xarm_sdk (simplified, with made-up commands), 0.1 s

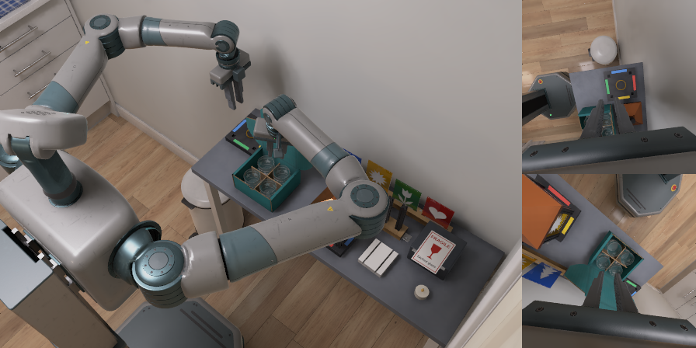R 599 -83 214, 14 23 -96, -49 86 13, 24. L 669 140 230, 0 0 -100, 100 0 0, 24. Base. Camera -80 -713 1405, 40 42 -81, 64 -76 -7
right.set_servo_cartesian([598.7, -83.3, 214.1, 172.3, 13.6, -152.3])
right.set_gripper_position(162)
left.set_servo_cartesian([669.4, 139.7, 230.4, -180.0, 0.0, 89.9])
left.set_gripper_position(158)
base.move(0.0, 0.0, 0.0)

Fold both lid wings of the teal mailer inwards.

right.set_servo_cartesian([613.2, -115.5, 245.8, 171.0, 18.8, -142.7])
left.set_servo_cartesian([669.0, 137.2, 230.5, -180.0, 0.0, 89.9])
base.move(0.0, 0.2, 0.0)
